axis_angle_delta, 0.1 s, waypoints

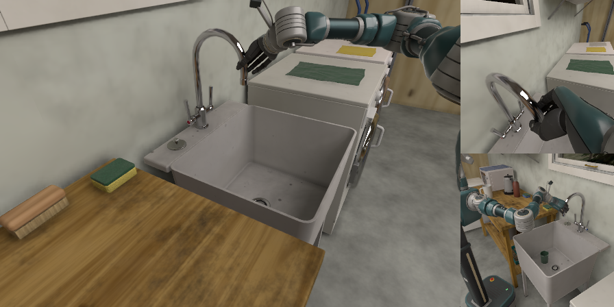R 472 -532 561, 70 -12 -71, -16 -99 1, 10, tips 15 35 124, 21 57 125, 4 63 127, -13 64 121, -28 56 109. Camera 383 300 812, 13 -81 -57, -99 -14 -2

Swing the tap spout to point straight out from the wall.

position: -0.2 0.2 0.0; rotation: 0.32 0.22 0.92 0.8; gripper: 0.0; thumb: -0.1 0.2 -0.1; index: 0.0 -0.3 -0.1; middle: 0.0 -0.4 -0.2; ring: 0.0 -0.1 -0.1; little: 0.0 0.0 0.0
